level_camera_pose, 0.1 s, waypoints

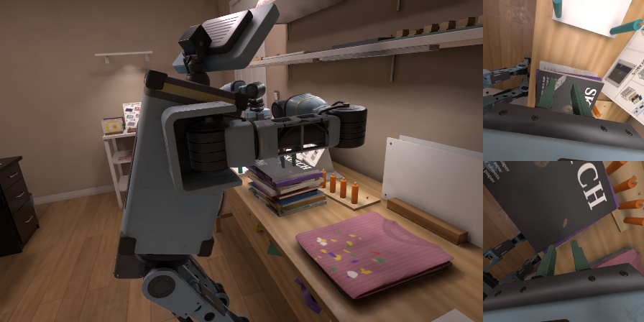R 154 344 982, 7 99 10, 100 -7 5, 30. L 58 293 1249, 1 100 3, 94 -2 33, 30. Base. Camera 535, -2 31 95, 100 7 0
R538586496507599510600493505030 L515573562501600503594498533030 B500500500

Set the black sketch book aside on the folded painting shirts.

R538586496507599510600492504030 L514573562501600503594498533030 B498488490
